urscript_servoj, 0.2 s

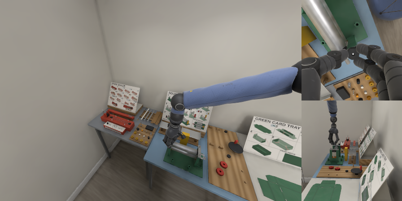R joints 104 11 -115 116 -63 3 43, 588 82 174, -1 1 -100, -87 50 1, 12, tips 0 -18 176, 15 17 177, -15 15 178. Torso joints 793. Base. Camera 139 35 828, 75 35 -56, 42 -91 0
servoj([1.8207, 0.1845, -2.0134, 2.0198, -1.1035, 0.0553, 0.7475])
rq_move(236)
set_thumb([0.000, -0.018, 0.176])
set_index([0.015, 0.017, 0.177])
set_middle([-0.015, 0.015, 0.178])
set_torso([0.793])
set_base([0.000, 0.000, 0.0000])

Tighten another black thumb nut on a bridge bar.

servoj([1.7957, 0.1943, -1.9842, 2.0207, -1.1442, 0.0472, 1.1710])
rq_move(255)
set_thumb([0.000, 0.002, 0.166])
set_index([0.015, 0.002, 0.171])
set_middle([-0.015, 0.001, 0.171])
set_base([0.000, 0.000, 0.0001])
